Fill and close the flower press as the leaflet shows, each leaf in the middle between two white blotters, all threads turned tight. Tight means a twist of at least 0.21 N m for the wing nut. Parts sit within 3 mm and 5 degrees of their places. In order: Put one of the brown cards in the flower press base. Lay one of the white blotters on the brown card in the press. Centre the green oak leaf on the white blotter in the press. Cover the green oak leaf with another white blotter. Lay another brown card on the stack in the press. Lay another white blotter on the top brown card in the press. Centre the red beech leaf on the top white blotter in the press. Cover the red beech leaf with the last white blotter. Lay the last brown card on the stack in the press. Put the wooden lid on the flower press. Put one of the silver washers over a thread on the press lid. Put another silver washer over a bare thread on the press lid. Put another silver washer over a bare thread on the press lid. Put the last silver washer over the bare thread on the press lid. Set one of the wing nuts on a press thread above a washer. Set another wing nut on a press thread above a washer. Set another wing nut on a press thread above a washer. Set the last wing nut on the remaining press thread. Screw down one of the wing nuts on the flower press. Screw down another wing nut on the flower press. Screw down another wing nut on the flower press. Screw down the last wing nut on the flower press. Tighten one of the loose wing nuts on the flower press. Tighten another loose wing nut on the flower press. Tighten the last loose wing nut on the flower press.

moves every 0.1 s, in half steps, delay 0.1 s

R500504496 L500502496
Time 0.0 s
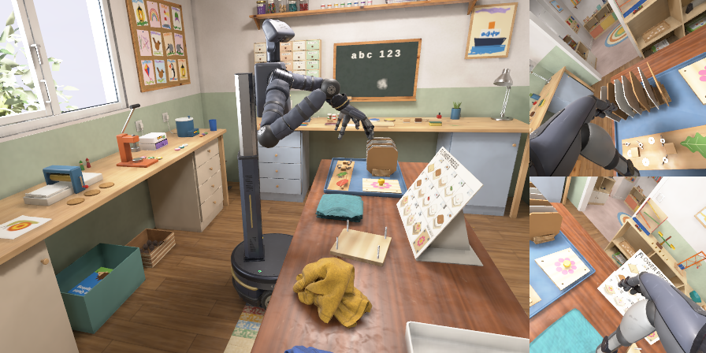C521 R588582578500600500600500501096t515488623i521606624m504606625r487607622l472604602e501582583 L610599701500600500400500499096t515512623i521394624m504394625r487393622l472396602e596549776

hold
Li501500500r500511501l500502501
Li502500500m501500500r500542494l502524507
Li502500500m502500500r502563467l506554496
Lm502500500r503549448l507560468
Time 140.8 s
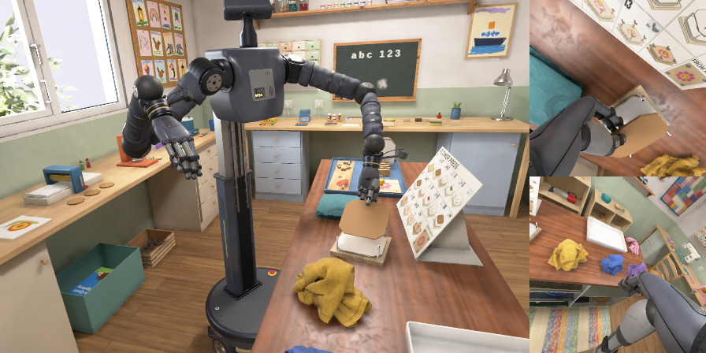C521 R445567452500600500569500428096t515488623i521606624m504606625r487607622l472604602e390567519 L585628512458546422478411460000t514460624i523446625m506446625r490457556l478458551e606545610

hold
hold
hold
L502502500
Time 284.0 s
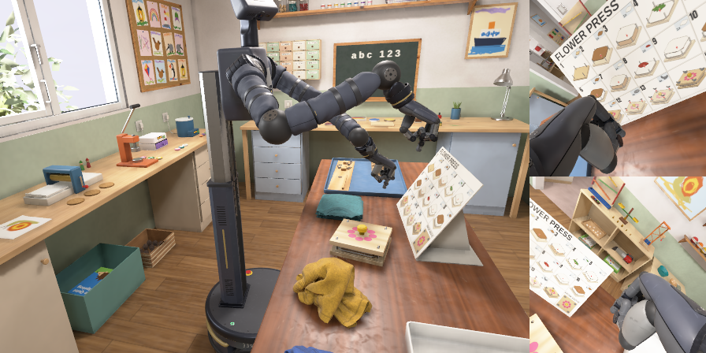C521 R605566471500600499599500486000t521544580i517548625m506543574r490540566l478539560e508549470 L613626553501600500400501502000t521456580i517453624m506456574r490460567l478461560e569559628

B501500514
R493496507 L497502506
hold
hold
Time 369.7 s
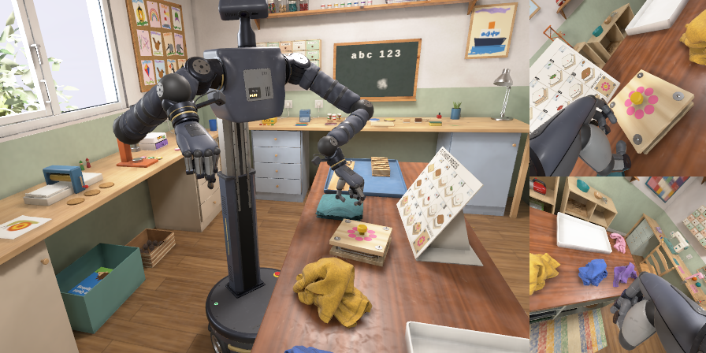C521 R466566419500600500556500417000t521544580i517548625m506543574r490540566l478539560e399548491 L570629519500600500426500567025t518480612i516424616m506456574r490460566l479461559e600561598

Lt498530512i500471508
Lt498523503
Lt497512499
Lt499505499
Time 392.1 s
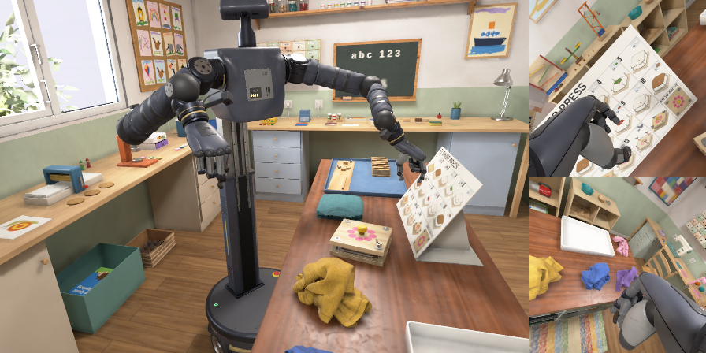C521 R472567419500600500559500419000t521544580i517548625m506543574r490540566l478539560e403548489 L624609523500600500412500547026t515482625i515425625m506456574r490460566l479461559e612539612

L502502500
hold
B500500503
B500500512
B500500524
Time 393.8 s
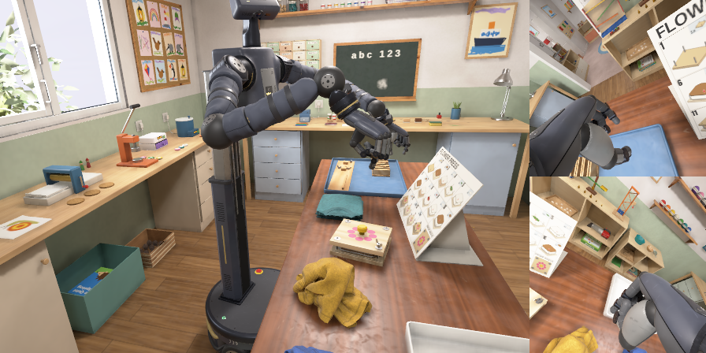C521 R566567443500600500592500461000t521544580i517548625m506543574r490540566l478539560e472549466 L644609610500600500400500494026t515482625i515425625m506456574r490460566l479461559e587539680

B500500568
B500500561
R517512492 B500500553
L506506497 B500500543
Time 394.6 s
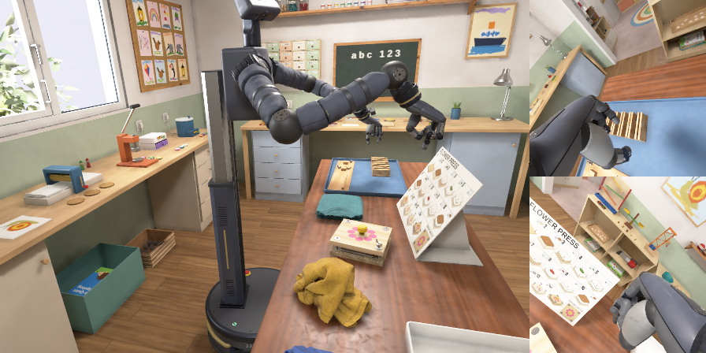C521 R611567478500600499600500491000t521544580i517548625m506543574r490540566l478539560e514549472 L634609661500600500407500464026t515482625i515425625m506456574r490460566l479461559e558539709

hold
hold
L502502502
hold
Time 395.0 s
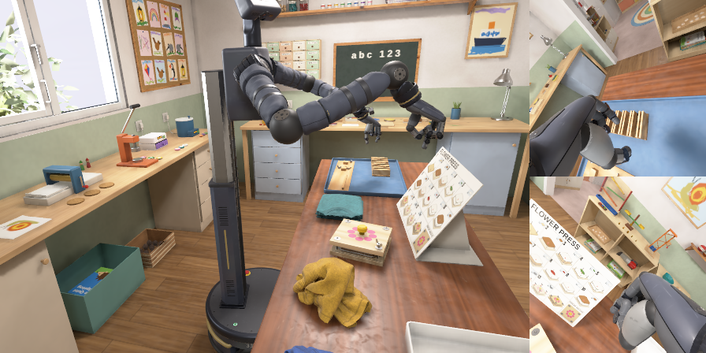C521 R611566478500600499600500491000t521544580i517548625m506543574r490540566l478539560e513548471 L633608661500600500407500464026t515482625i515425625m506456574r490460566l479461559e558539710

hold
hold
hold
L498510520500492500500
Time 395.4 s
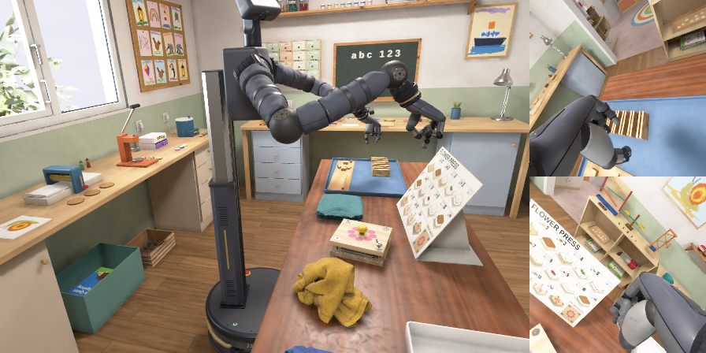C521 R611566478500600499600500491000t521544580i517548625m506543574r490540566l478539560e513548471 L633609661500600500407500464026t515482625i515425625m506456574r490460566l479461559e558539710

L496520544500484500500
L491530569500474500500
L490536583500468500500
L487540591500466500500
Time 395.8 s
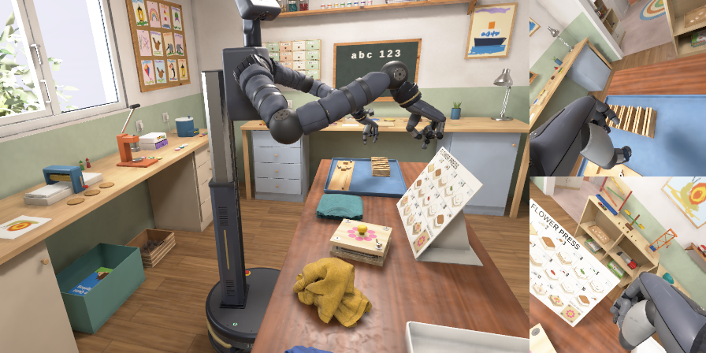C521 R611567478500600499600500491000t521544580i517548625m506543574r490540566l478539560e513548471 L632612669500600500411500454026t515482625i515425625m506456574r490460566l479461559e555540713

L489538591500466500500e478498520
L489538591500466500500
L489538591500466500500
L487540591502464500500
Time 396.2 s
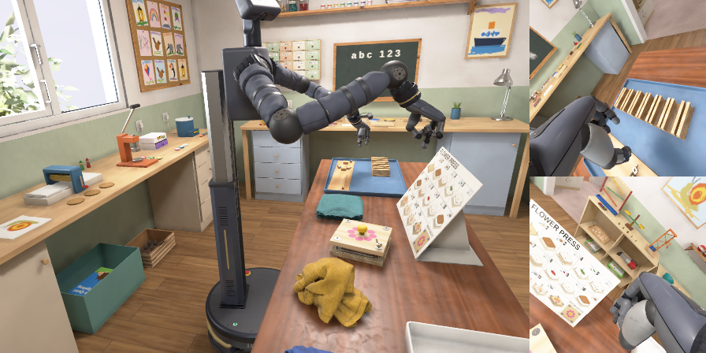C521 R611566478500600499600500491000t521544580i517548625m506543574r490540566l478539560e513548471 L630619689500600499426500433026t515482625i515425625m506456574r490460566l479461559e550541717

L489540591502464500500
L489540591500466500500
L487540589500466500500e496506502
L490544577502470500500
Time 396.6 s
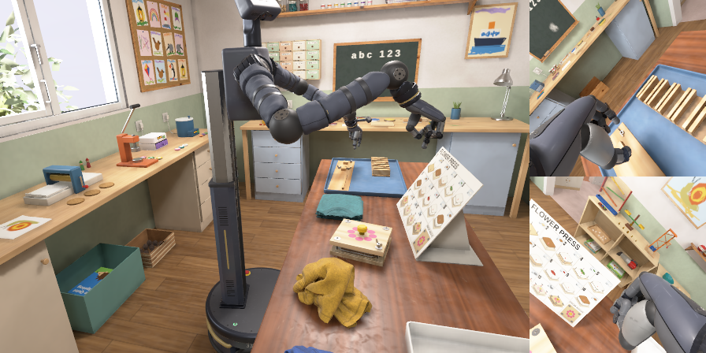C521 R611566478500600499600500491000t521544580i517548625m506543574r490540566l478539560e513548471 L626629711500600499448500415026t515482625i515425625m506456574r490460566l479461559e547544718

L494550560502476500500
L496556540500484500500
L497556526500490500500
L499550512
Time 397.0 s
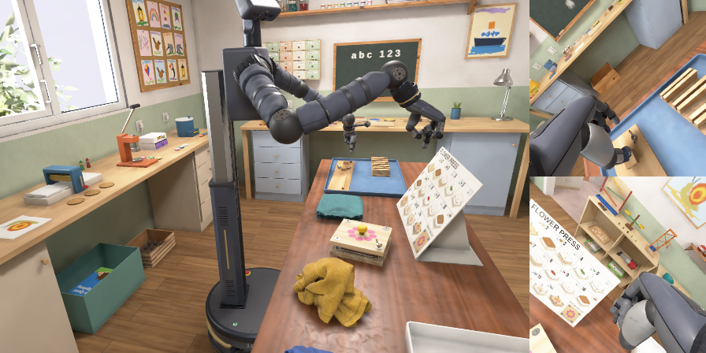C521 R611566478500600499600500491000t521544580i517548625m506543574r490540566l478539560e513548471 L625638723500600500462500408026t515482625i515425625m506456574r490460566l479461559e548548715

L500538504
L502520500
hold
hold
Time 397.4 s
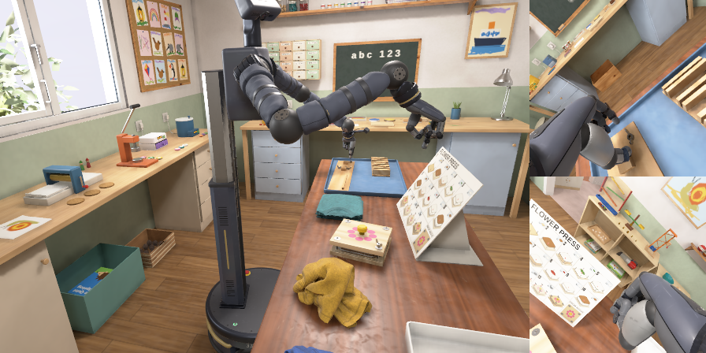C521 R611566478500600499600500491000t521544580i517548625m506543574r490540566l478539560e513548471 L624645724500600500463500407026t515482625i515425625m506456574r490460566l479461559e549552712

hold
hold
L500514502500498500500
L500526502
L500532500
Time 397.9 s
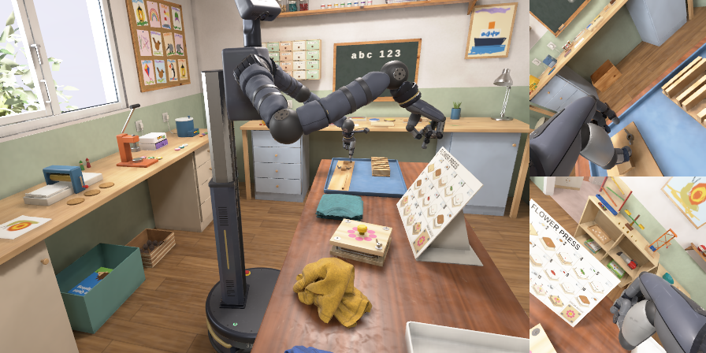C521 R611566478500600499600500491000t521544580i517548625m506543574r490540566l478539560e513548471 L624646725500600500464500407026t515482625i515425625m506456574r490460566l479461559e549553711

L502528500
L502522500
L502518500
hold
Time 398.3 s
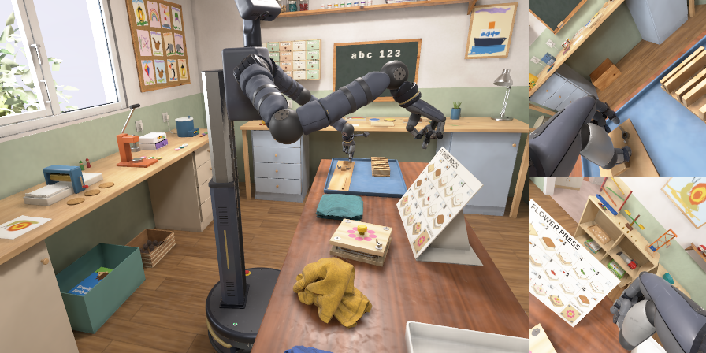C521 R611566478500600499600500491000t521544580i517548625m506543574r490540566l478539560e513548471 L624651725500600500464500407026t515482625i515425625m506456574r490460566l479461559e550556708

L500506500
hold
Lt500491500i500507500
Lt500497500i500501500
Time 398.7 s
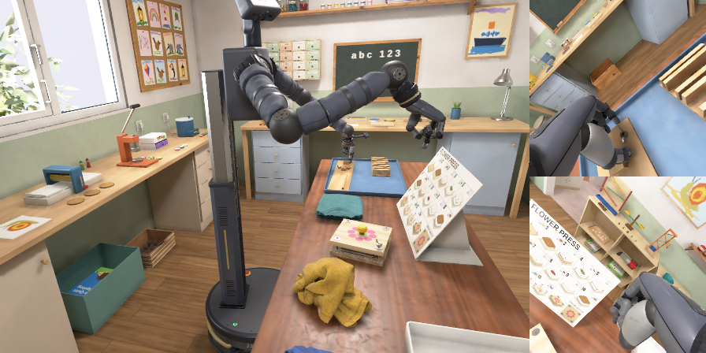C521 R611566478500600499600500491000t521544580i517548625m506543574r490540566l478539560e513548471 L624653725500600500464500407026t515482625i515425625m506456574r490460566l479461559e550557707

Lt501493499i501506499m500500498r500500498l500499498
Lt500495500i500504500m499500500r500500501l501500500
Lt500496500i500503500m500500501r500500501l500500501
Lt500499500i500501500m500500501l500500501
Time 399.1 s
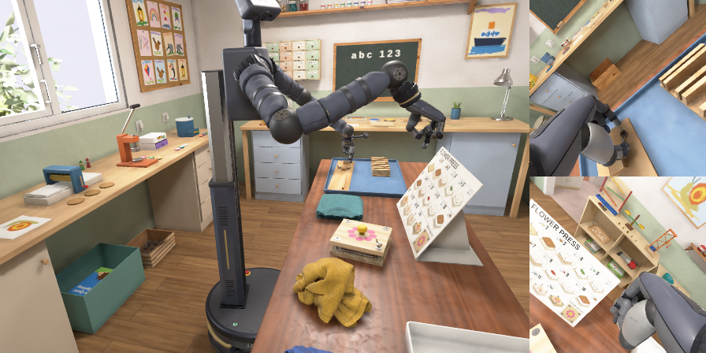C521 R611566478500600499600500491000t521544580i517548625m506543574r490540566l478539560e513548471 L624653725500600500464500407017t515475625i515430625m506457573r490460566l479461559e550557707

Lt501495499i501505499m500500498r500499498l500499498
Lt501495498m500500497r500500497
Lt500493499i500507499m500500497r500500497l501500497
Lm500500497r500500497l501500498
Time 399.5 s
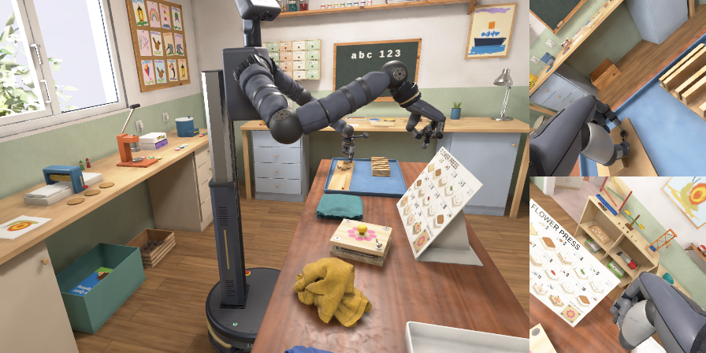C521 R611566478500600499600500491000t521544580i517548625m506543574r490540566l478539560e513548471 L624653725500600500464500407016t515474624i516430625m506457572r490460564l479460558e550557707

Lt500494499m500500497r500500497l501500498
Li501505499m500500497r500500497l500500498
L502500498t500497499i500503499m500500497r500499498
L502494498t500498500i500502500l500499499
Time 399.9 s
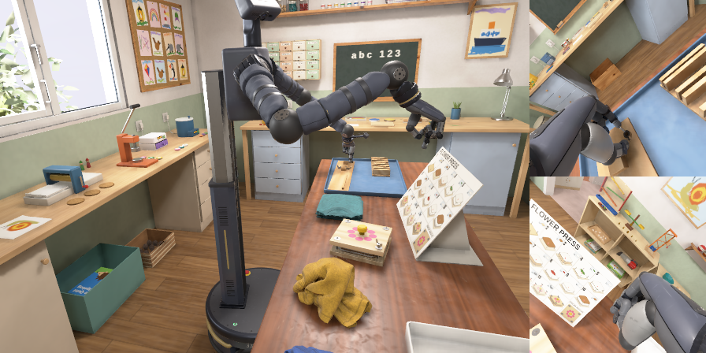C521 R611566478500600499600500491000t521544580i517548625m506543574r490540566l478539560e513548471 L624653725500600500464500407010t515470624i516434624m506457568r490460560l479460555e550557707

L502488500t500499500m500499500
L502486500t500500501i500501501m500500508r500501506l500501505
L502486500t500499500i500501500m500500507
L500482500t500494499i500506499m500500502r500500502l500500502e498480516
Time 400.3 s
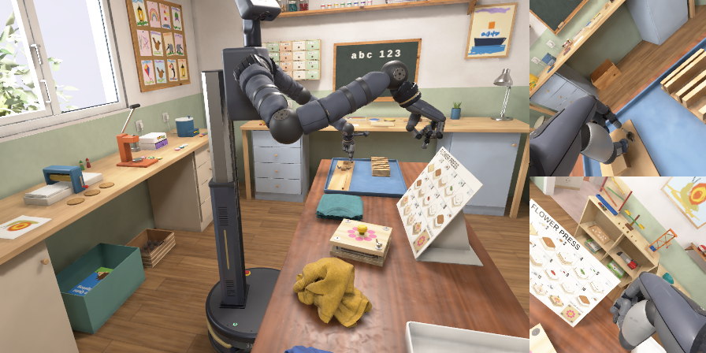C521 R611566478500600499600500491000t521544580i517548625m506543574r490540566l478539560e513548471 L624650725500600500464500407010t515470624i515434625m506457571r490460563l479461557e550555709

L500472500t500499500i500501500m500500502r500500502l500500501e498474520
L502476498t500496499i500504499m500500499r500500499l500500499
Lt500504501i500498501m500500502r500500502l500500501
hold
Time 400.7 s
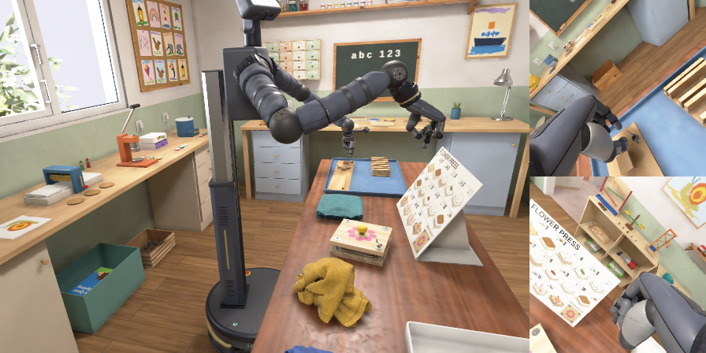C521 R611566478500600499600500491000t521544580i517548625m506543574r490540566l478539560e513548471 L624644725500600500464500407004t515466623i516438624m506457573r490460565l478461558e549551712

Lt500505501
L505506494t500511500i500490500
L511508489t500512500i500489500
L511508489t500509500
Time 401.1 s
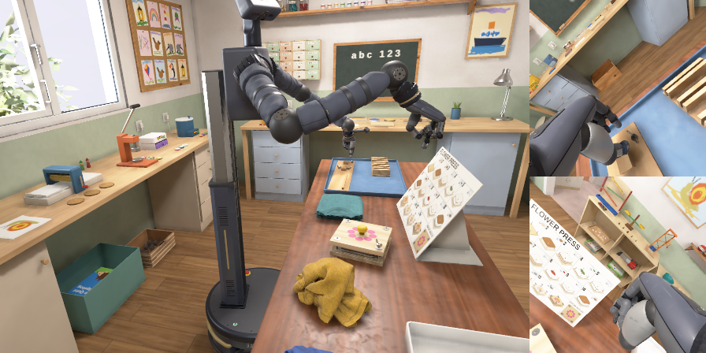C521 R611566478500600499600500491000t521544580i517548625m506543574r490540566l478539560e513548471 L625645724500600500464500407017t515476624i516430626m506457574r490460566l478461559e549552712

Li499497500
hold
hold
L500510500
L502520498
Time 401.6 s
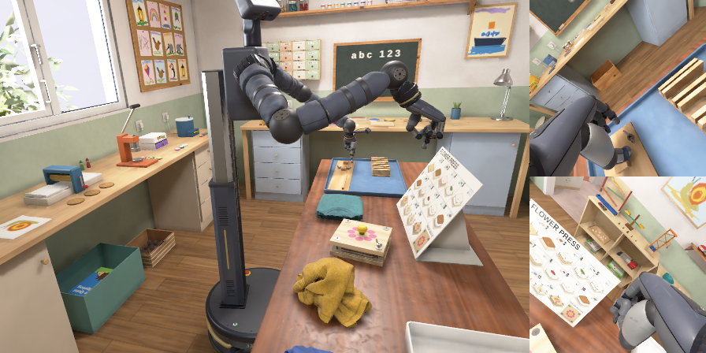C521 R611566478500600499600500491000t521544580i517548625m506543574r490540566l478539560e513548471 L626645723500600500464500407026t515482624i515425626m506457574r490460566l478461559e551552710

L502528498
L502530498
L500526500
L502520500
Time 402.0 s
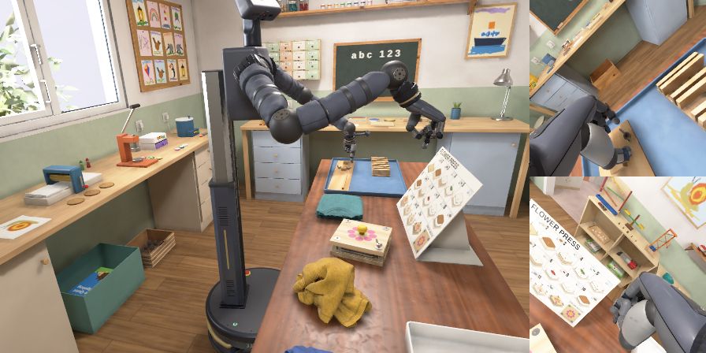C521 R611566478500600499600500491000t521544580i517548625m506543574r490540566l478539560e513548471 L626650723500600500464500407026t515482624i515425626m506457574r490460566l478461559e551555707

L502512500
hold
hold
Lt500494500i500506500
hold
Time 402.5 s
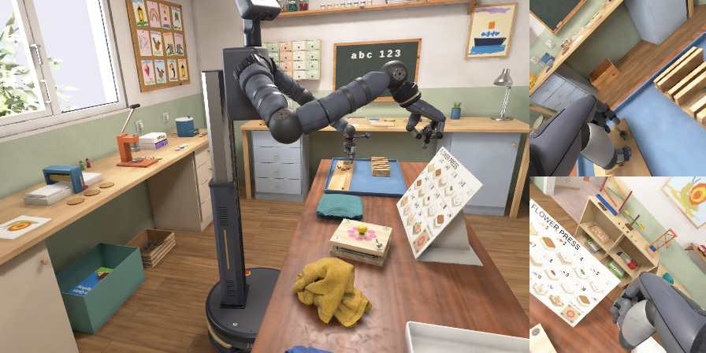C521 R611566478500600499600500491000t521544580i517548625m506543574r490540566l478539560e513548471 L626652723500600500464500407026t515482624i515425626m506457574r490460566l478461559e552557706

Lt500494500i500506500
Lt500495500i500506500
Lt500496500i500505500
Lt500499500i500502500
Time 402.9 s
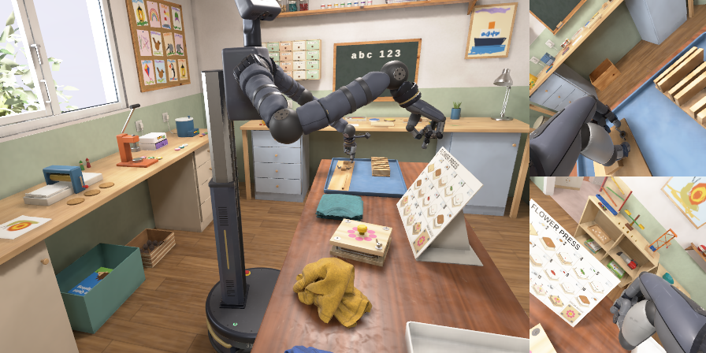C521 R611566478500600499600500491000t521544580i517548625m506543574r490540566l478539560e513548471 L626652723500600500464500407016t515475624i515432626m506457574r490460566l478461559e552557706

Lt500495499i501506499m500500499r500500499
Lt499500500i500502500m500499500
Lt500496499i500505499m500500499
Lt500494499i500505499m500500497r500500497l501500498
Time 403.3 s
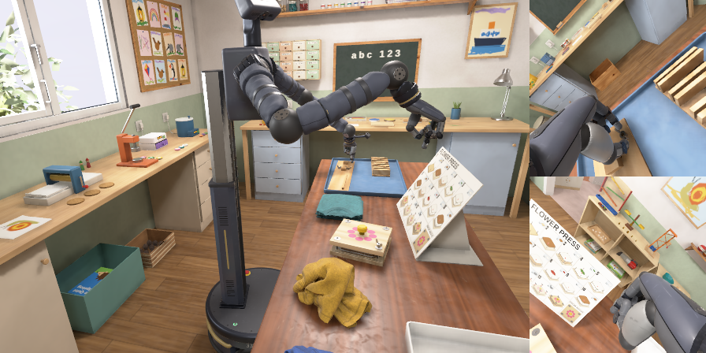C521 R611566478500600499600500491000t521544580i517548625m506543574r490540566l478539560e513548471 L626652723500600500464500407009t515471624i516437625m506457574r490460566l478461559e552557706

Lt500499500i500498500m500500501r500500501l501500501
Lt500502501
hold
L502496500
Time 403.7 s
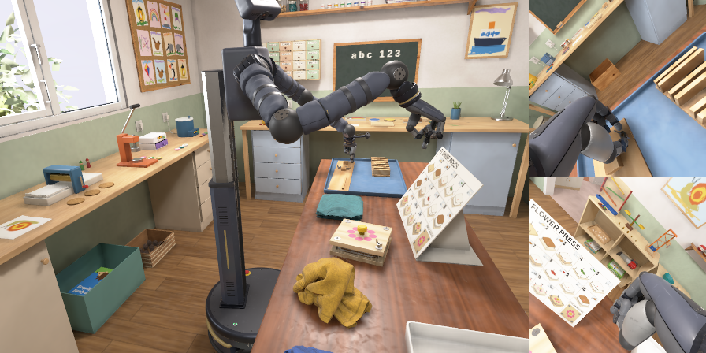C521 R611566478500600499600500491000t521544580i517548625m506543574r490540566l478539560e513548471 L626652723500600500464500407007t515469624i516437625m507456574r490460566l479461560e552557706

L500490500
L502488500
L502486498
L502482498
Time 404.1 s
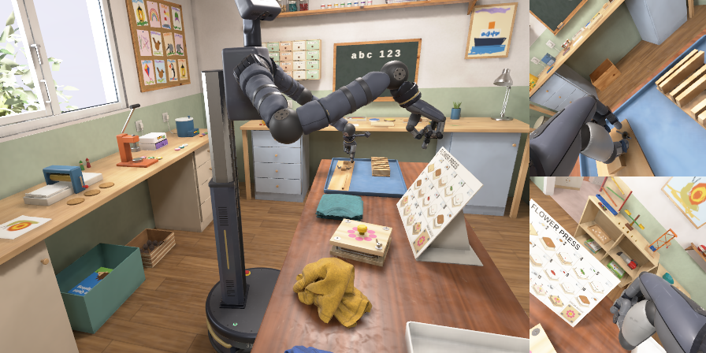C521 R611566478500600499600500491000t521544580i517548625m506543574r490540566l478539560e513548471 L626650723500600500464500407010t515470625i515436625m507456575r490460566l479461560e551556707

L502476500
L502464498
L500456500
L500460500
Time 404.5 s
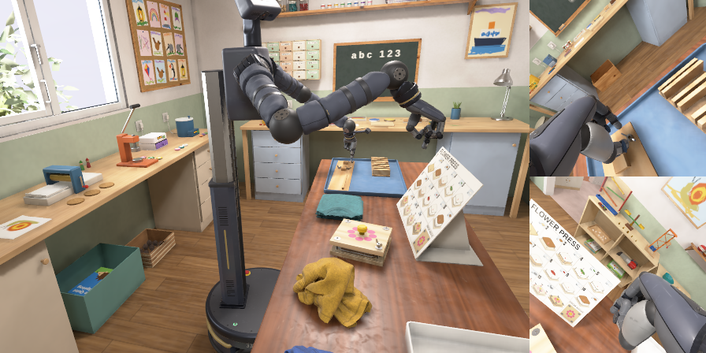C521 R611566478500600499600500491000t521544580i517548625m506543574r490540566l478539560e513548471 L626643723500600500464500407010t515470625i515436625m507456575r490460566l479461560e549551712

L502472500
L502488500
L502500498
hold
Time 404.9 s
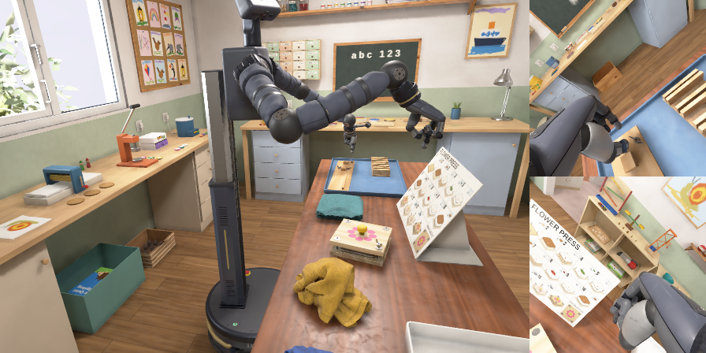C521 R611566478500600499600500491000t521544580i517548625m506543574r490540566l478539560e513548471 L626637723500600500464500407010t515470625i515436625m507456575r490460566l479461560e548549714

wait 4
L502504498
hold
hold
L500502498500498500500
L500506498500488500500t500509500i500491500e511498493
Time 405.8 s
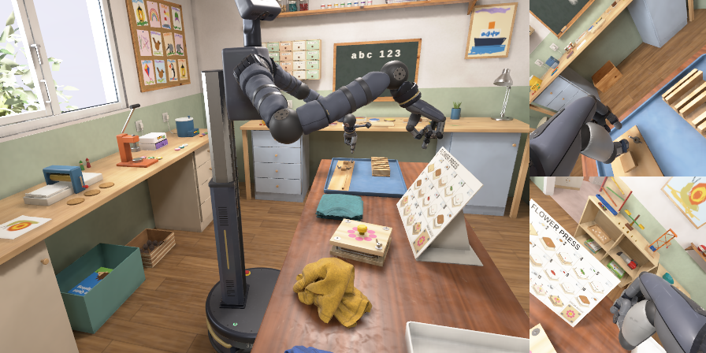C521 R611566478500600499600500491000t521544580i517548625m506543574r490540566l478539560e513548471 L626638723500600500464500407010t515470625i515436625m507456575r490460566l479461560e549549714

L500512498500478500500t500511500i500489500
L502514500502470500500
L502516500502466500500
L502516500500464500500
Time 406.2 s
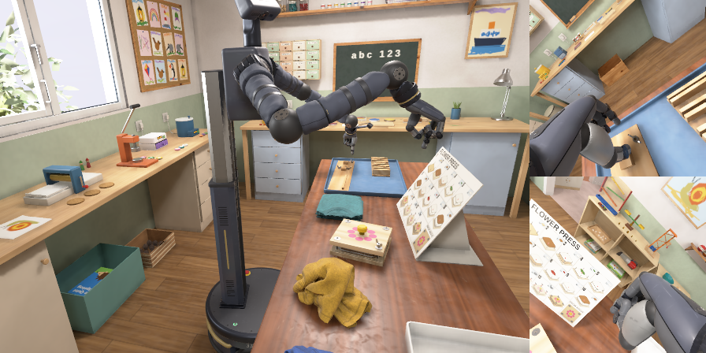C521 R611566478500600499600500491000t521544580i517548625m506543574r490540566l478539560e513548471 L625639723500600500478500403024t515480625i515426625m507456575r490460566l479461560e551550711

L502516500500464500500
L502516500500466500500
L502516498500466502500
L502516498500466502500
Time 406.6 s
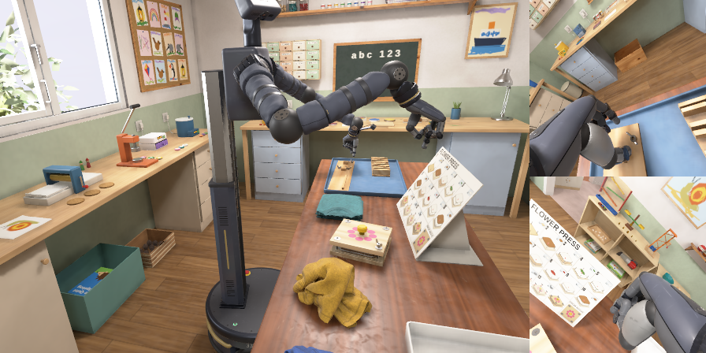C521 R611566478500600499600500491000t521544580i517548625m506543574r490540566l478539560e513548471 L626642723500600500504500400026t515481625i515425625m506456575r490460566l479461560e556555702

L500514498502466500500
L500512500502472500500
L502510500502480500500
L502508500500488500500
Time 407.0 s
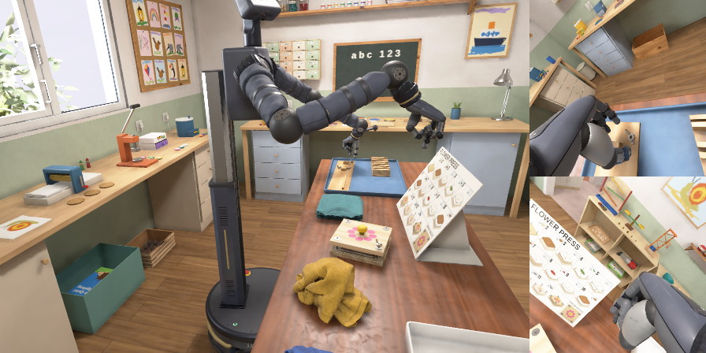C521 R611566478500600499600500491000t521544580i517548625m506543574r490540566l478539560e513548471 L625645723500600500527500404026t515481625i515425625m506456575r490460566l479461560e562558691

hold
hold
L502504500
L504514500
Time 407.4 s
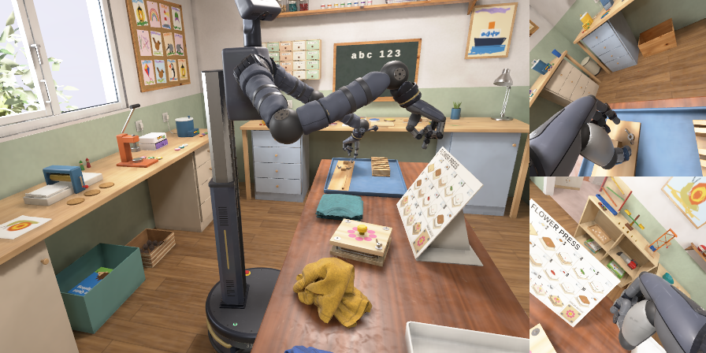C521 R611566478500600499600500491000t521544580i517548625m506543574r490540566l478539560e513548471 L625645723500600500533500405026t515481625i515425625m506456575r490460566l479461560e564558686

L502522500
L500518496e512506455
hold
hold
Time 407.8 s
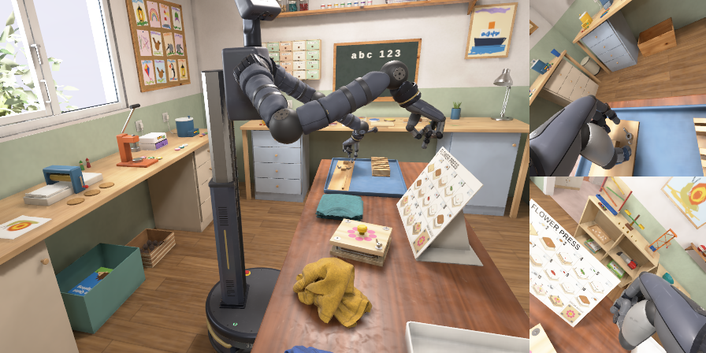C521 R611567478500600499600500491000t521544580i517548625m506543574r490540566l478539560e513548471 L625648723500600500532500405026t515481625i515425625m506456575r490460566l479461560e567560678

hold
hold
hold
hold
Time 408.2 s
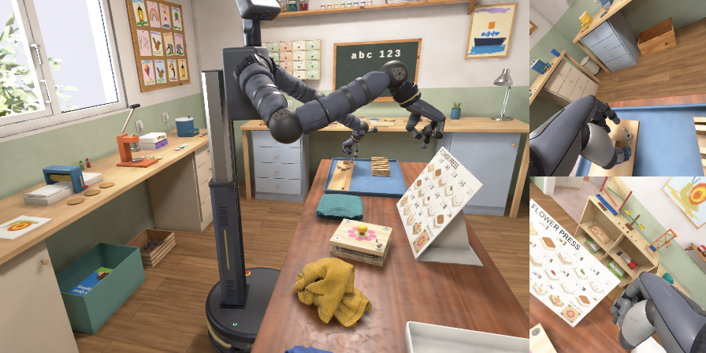C521 R611566478500600499600500491000t521544580i517548625m506543574r490540566l478539560e513548471 L625648723500600500532500405026t515481625i515425625m506456575r490460566l479461560e567560678

R502508498 L506502501e499500512
R502512498 Le493500533
R500514500e502512500 L504504500e489502547
R500516502e502514500 Le487504547
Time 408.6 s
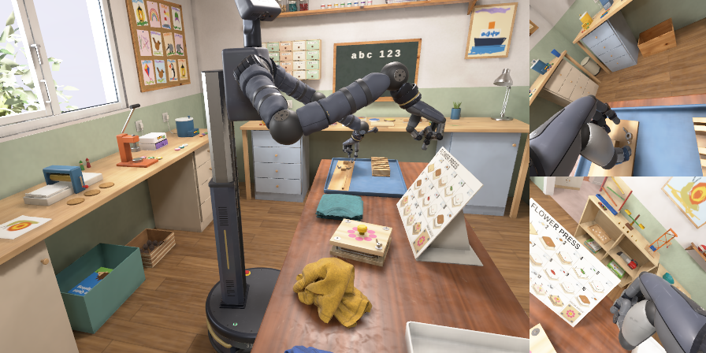C521 R611568478500600499600500491000t521544580i517548625m506543574r490540566l478539560e513549471 L625648723500600500532500405026t515481625i515425625m506456575r490460566l479461560e566560681

R502520500e502516500 Le490506543
R502524498e502518500 Le490506539
R502528498e500522500 Le490508537
R502530498e500524500 Le491508535
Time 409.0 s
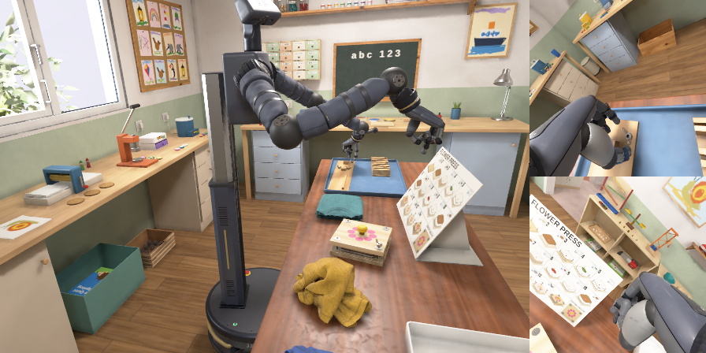C521 R611571478500600499600500491000t521544580i517548625m506543574r490540566l478539560e513553471 L625648723500600500532500405026t515481625i515425625m506456575r490460566l479461560e564562689

R500530500e502526500 Le491510533
R500530500e502526500 Le493510531
R502530500e502526500 Le493510527
R502530498e502526500 Le494512523
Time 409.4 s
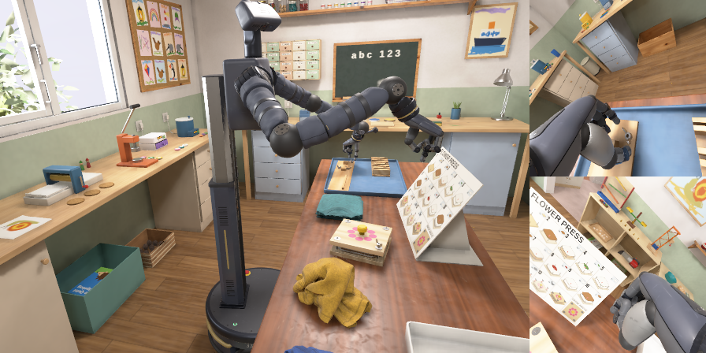C521 R611577478500600499600500491000t521544580i517548625m506543574r490540566l478539560e513559471 L625648723500600500532500405026t515481625i515425625m506456575r490460566l479461560e562564696

R502530498e502524500 Le494512522
R502528498e502522500 Le494510520
R502524500e502520500 Le496508516
R500520500e500518500 Le497508514
